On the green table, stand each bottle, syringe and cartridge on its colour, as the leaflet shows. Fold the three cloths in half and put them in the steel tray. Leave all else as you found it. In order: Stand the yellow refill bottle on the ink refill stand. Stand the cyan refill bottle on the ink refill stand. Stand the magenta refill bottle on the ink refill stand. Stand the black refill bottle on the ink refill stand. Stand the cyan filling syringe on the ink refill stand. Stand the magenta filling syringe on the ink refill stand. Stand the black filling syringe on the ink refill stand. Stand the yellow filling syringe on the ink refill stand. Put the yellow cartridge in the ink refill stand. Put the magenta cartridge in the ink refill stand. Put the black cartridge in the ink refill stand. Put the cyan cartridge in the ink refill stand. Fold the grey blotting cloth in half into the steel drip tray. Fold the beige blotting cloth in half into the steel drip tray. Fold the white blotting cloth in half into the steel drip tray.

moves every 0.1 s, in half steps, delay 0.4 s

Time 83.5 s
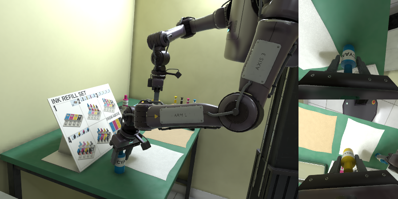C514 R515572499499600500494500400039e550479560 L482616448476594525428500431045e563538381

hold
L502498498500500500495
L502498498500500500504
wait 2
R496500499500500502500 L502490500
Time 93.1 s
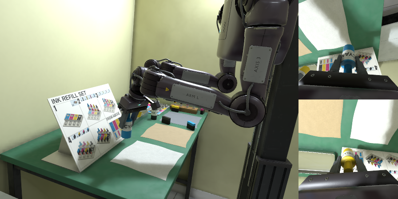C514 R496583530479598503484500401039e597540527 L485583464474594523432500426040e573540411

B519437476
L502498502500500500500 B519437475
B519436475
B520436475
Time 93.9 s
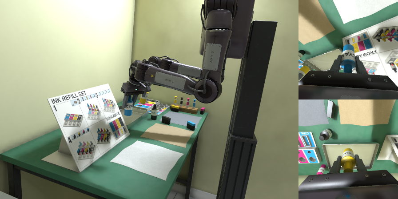C514 R502583600480598506470500405039e602540582 L481583535478594527423500437040e561541472

B516448480
B515452481
B514457483
B512462485
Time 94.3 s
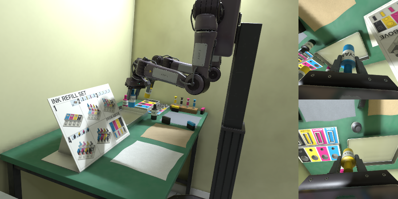C514 R509583635481598508463500407039e607540609 L483583572480594528418500443040e558541502

B510468488
B509474490
B507481492
B504488495
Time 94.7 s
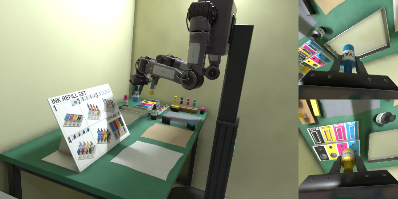C514 R516583661481598509457500409039e612540629 L487583600482594529415500447040e557540525

B501494498
hold
hold
hold
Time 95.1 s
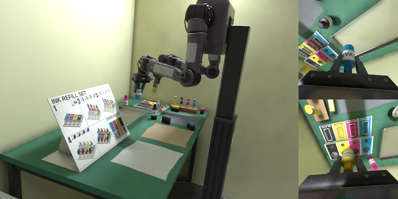C514 R520583675481598509455500411039e615540638 L489583615483594529413500450040e557541535

hold
hold
hold
hold
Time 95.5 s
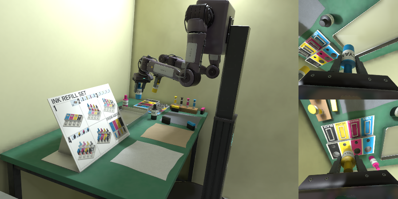C514 R521583675481598509455500411039e615540638 L490583615483594530413500450040e558540535

hold
R498502500500500498500
R491510507498498496500
R482518514497496494500
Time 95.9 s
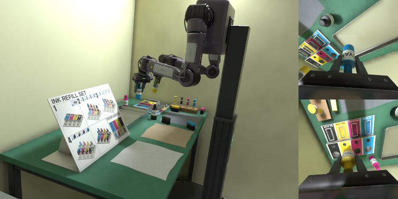C514 R520583675481598509455500411039e615540638 L490583615483594530413500450040e557541536

R474526519497496490500
R465536524494494487500
R461542529494492487500
R463542529494492487500
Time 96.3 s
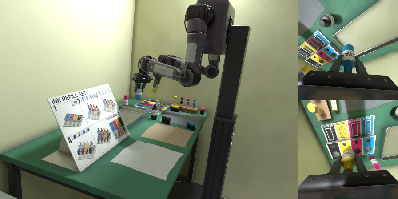C514 R519585676483598508456500410039e610541639 L490583615483594530413500450040e557541536

R467540526495492489500
R476536519497496490500
R483530512497496494500
R493524507
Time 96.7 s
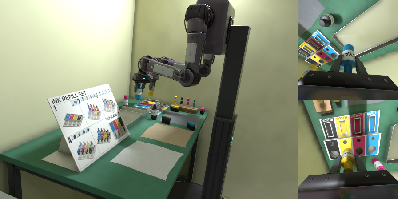C514 R511594682493600503460500408039e595539644 L489583615483594530413500450040e557541536

R498518502500500500500
R502512500
R502506498
hold
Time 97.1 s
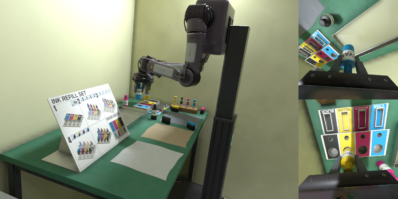C514 R505602687500600500464500407039e586537647 L490583615483594530413500450040e558540535

hold
hold
R504500500
R504504500
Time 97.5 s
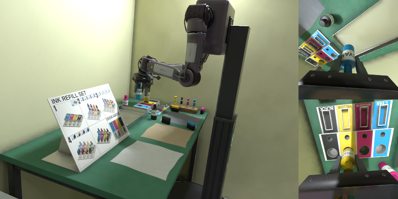C514 R505605687500600500464500407039e586536647 L490583615483594530413500450040e558540535

R504504498
R502502498
R502502498
hold
hold
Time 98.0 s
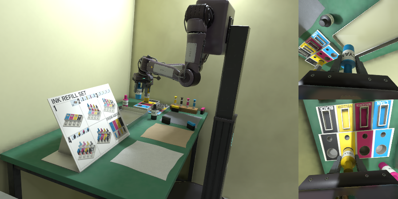C514 R505606687500600500464500407039e586536647 L490583615483594530413500450040e558541535

hold
R502500500
R502504500
R502506498
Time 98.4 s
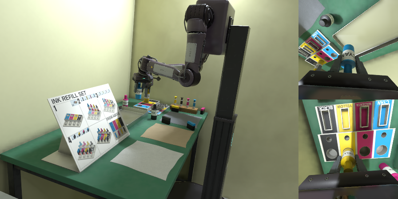C514 R505606687500600500464500407039e586536647 L490583615483594530413500450040e558540535

R502510498
R502512498
R502514500
R502514500
R502514498
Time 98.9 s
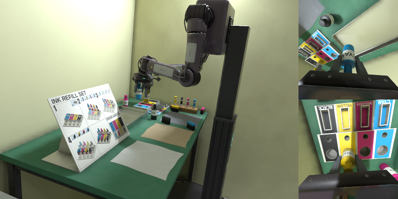C514 R505608687500600500464500407039e585536647 L490583615483594530413500450040e558540535

R502510498
R502506500
hold
hold
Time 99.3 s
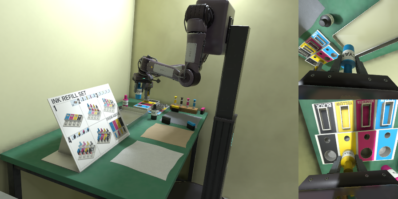C514 R505612687500600500464500407039e585536647 L490583615483594530413500450040e558540535

R502498498500500500516
hold
hold
hold
hold
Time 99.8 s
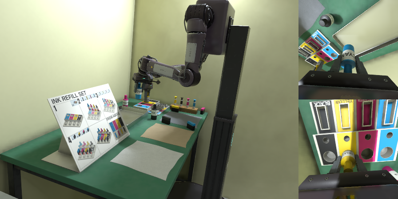C514 R505613687500600500464500407039e584536647 L490583615483594530413500450040e558540535

R504498500
hold
hold
hold
hold
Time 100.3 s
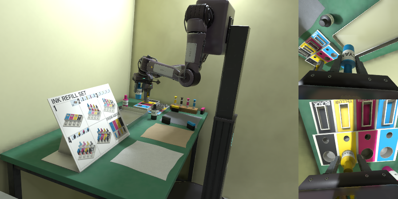C514 R505613687500600500464500407055e584536647 L490583615483594530413500450040e558540535

Re499498510
hold
Re502498516
R502496498
R502486500
R504474498
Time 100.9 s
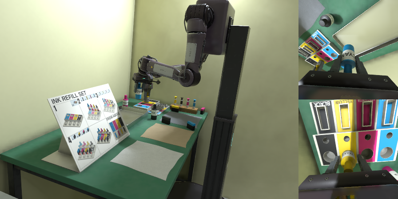C514 R505613687500600500464500407055e585536648 L490583615483594530413500450040e558540535

R510462499500500504500
R522452499503500508500
R538450499506500513500
R553452502508500519500
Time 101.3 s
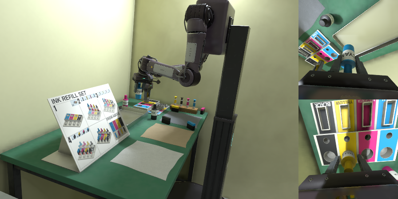C514 R505611687500600500464500407055e587536649 L490583615483594530413500450040e557540535

R567458502509500525500
R571462503509500527500
R565468502509500523500e572498443
R553474502508500519500e557494455
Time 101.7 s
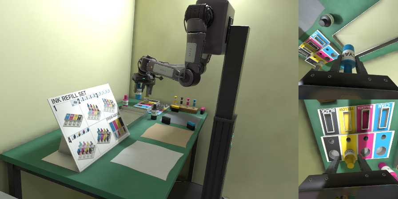C514 R511601687492600503464500407055e599540643 L490583615483594530413500450040e558540535

R536484502506500515500
R522490501503500510500
hold
hold
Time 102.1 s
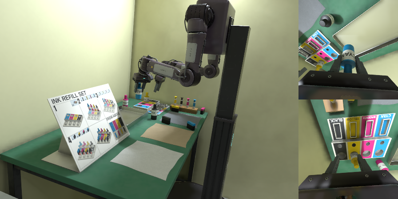C514 R526593688474596510464500407055e616540630 L490583615483594530413500450040e557540536

hold
hold
L503500508
L502506518500502500500
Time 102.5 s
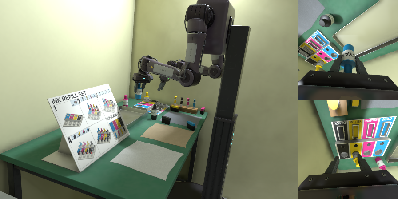C514 R529592688468594512464500407055e618539626 L490583615483594530413500450040e557540536

L504512534
L504516548500504500500
L506520564500506500500
L507524574502506500500
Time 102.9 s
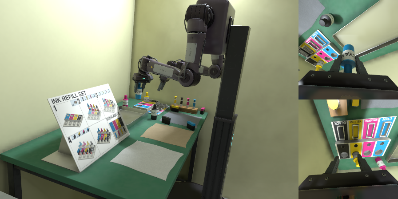C514 R529592688468594512464500407055e618539626 L490583617483594530413500450040e556540536

L507524576502506502500
L507524576500506502500
L507526576500506500500
L507526576502506500500
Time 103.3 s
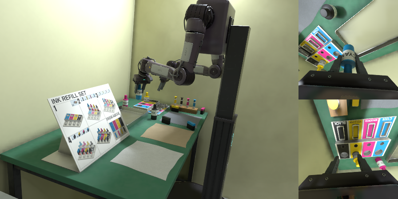C514 R529592688468594512464500407055e618539626 L490588629484594530412500453040e546539540

L506524566502504500500
L507524554500504500500
L506526535
L504526520502502500500
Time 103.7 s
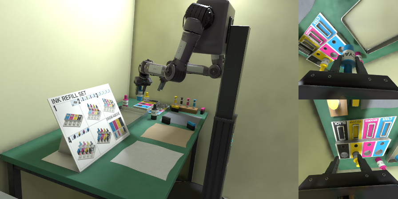C514 R529592688468594512464500407055e618539626 L491595646485594530410500457040e537536551

L503522508
L502518502
L502514498
R502498498 L502508498
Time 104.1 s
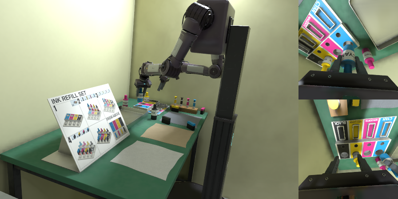C514 R529592688468594512464500407055e618539626 L492601657486594531409500459040e534533559

hold
hold
hold
L499500494
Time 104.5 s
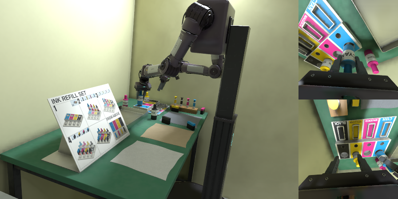C514 R530592688468594512464500407055e618539626 L492605658486594531408500460040e533533560

L499502492
L499502492
L501500496
hold
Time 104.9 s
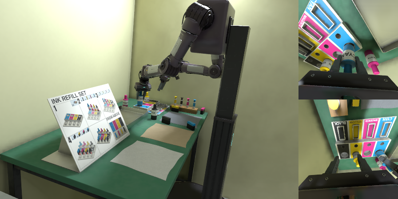C514 R530592688468594512464500407055e618539626 L492606657486594531408500460040e533533560

hold
L502498498
hold
hold
L502500498
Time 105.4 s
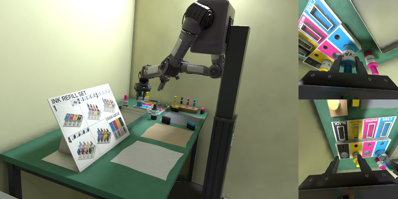C514 R530592688468594512464500407055e618539626 L492606657486594531408500460040e533533559

L502500500
L500500500
L500502498
L502502498
L502502498
hold
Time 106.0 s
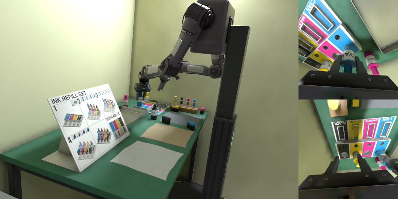C514 R530592688468594512464500407055e618539626 L492607657486594531408500460040e533533560

hold
hold
L501504496
L501508496
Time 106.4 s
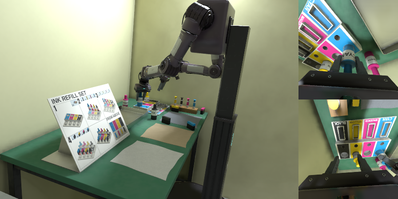C514 R530592688468594512464500407055e618539626 L492608657486594531408500460040e533533560

L500512498
L500514498
L502514498
L502512498
L502510498
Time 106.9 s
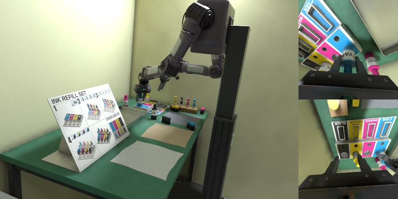C514 R530592688468594512464500407055e618539626 L492610657486594531408500460040e533532560

L502506498
hold
hold
L502498498500500500515
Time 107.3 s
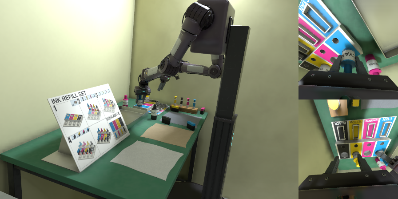C514 R530592688468594512464500407055e618539626 L492613657486594531408500460040e533532561

hold
hold
hold
hold
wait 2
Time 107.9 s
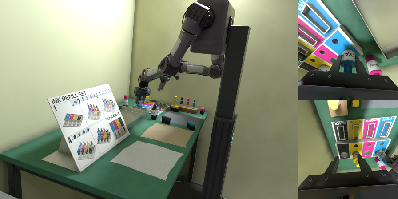C514 R530592688468594512464500407055e618539626 L492614657486594531408500460049e533532562

hold
L501490496
L503480492
L506466485
L507452479
L510444467
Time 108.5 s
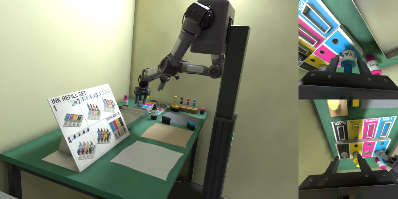C514 R530592688468594512464500407055e618539626 L492613657486594531408500460055e533532561

L511440454
L513444444
L512450436
L512460430500496500500
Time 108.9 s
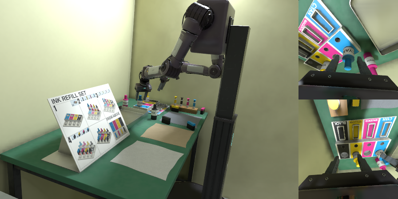C514 R530592688468594512464500407055e618539626 L494603653486594531408500460055e535535554

L511468426500492500500
L509478422500488500500
L504486419498486500500
L504492415498484500500
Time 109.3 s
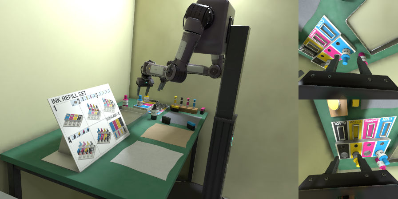C514 R530592688468594512464500407055e618539626 L496592639486594532409500459055e543539542

L504496415500480500500
L502498415500480500500
L502498415500482500500
L504498415500482500500
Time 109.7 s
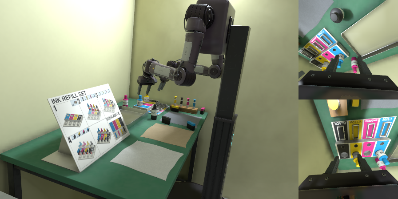C514 R530592688468594512464500407055e618539626 L497588622482594529414500449055e553540530

L504498415500480500500e538484449
L502498415500480500500e537482453
L502496415500480500500
L504496415500480500500
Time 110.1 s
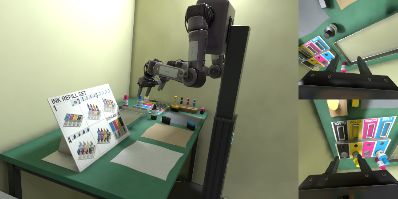C514 R530592688468594512464500407055e618539626 L498588603478594527422500437055e562538517

L504498415498482500500
L504498417498482500500
L502496417500480500500
L503496427500482500500
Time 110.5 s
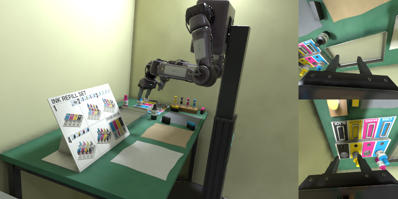C514 R529592688468594512464500407055e618539626 L498587584474594524433500426055e572533507

L503498441500486500500
L503498457498490500500
L503498473
L503500488500498500500
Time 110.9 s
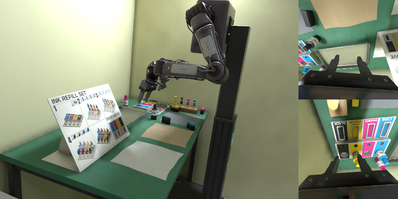C514 R530592688468594512464500407055e618539626 L498587566471594520444500417055e583527503

hold
hold
hold
hold
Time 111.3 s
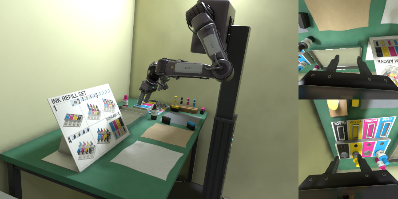C514 R529592688468594512464500407055e618539626 L498587559471594518448500415055e587525502

hold
L502498502
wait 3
R494498497500498500510
R483498492500494500500
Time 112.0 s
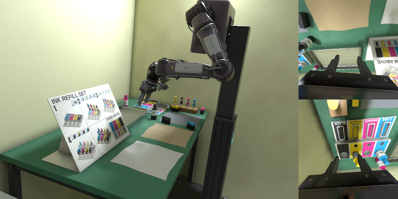C514 R530592688468594512464500407055e618539626 L499587560471594518448500415055e587525502

R468498484500490500500
R453496478500486502500
R440494473500484502500
R430496468500480500500
R425496465500478502500 L502500502
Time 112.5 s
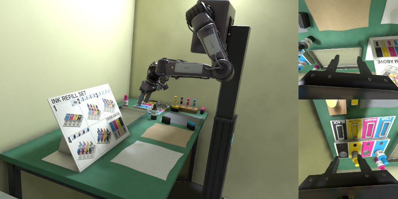C514 R527591687468594511467500406055e616540628 L499587560471594518448500415055e587525502

R425494465500478502500
R427494465500478502500
R427494465500478502500
R427496465500478502500
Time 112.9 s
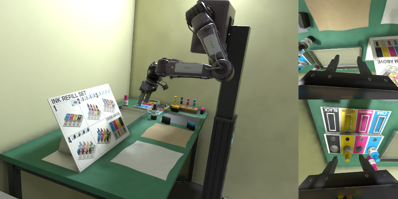C514 R512591680466594507480500402065e608541634 L498587560471594518448500415055e587525502

R427498465500480502500
R427504465500482502500
R429508464500484500500 L502498500
R431512464500486500500
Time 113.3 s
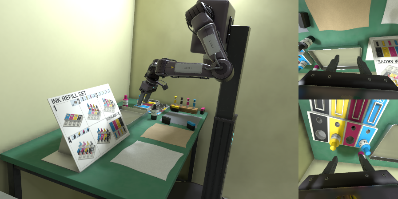C514 R495590673465594501497500400065e596540639 L498587560471594518448500415055e587525502

R433514464500488502500
R442514469500490502500
R454512473500492500500
R470508482500494500500
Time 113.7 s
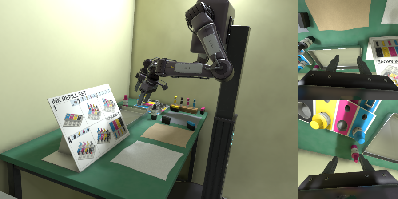C514 R478592665465594497510500401065e583536643 L498587560471594518448500415055e587525502

R483504490
R493500495
hold
hold
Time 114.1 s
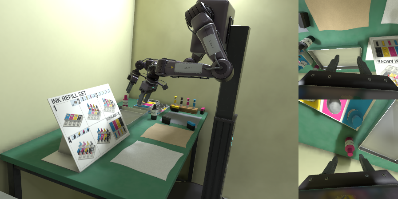C514 R466595658465594494518500402065e573531645 L498587560471594518448500415055e587525502

hold
hold
hold
R504500503
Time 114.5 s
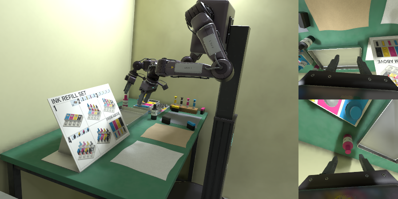C514 R464596657465593494518500402065e571530645 L498587560471594518448500415055e587525502

hold
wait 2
R502502500
R502508500
R502518500
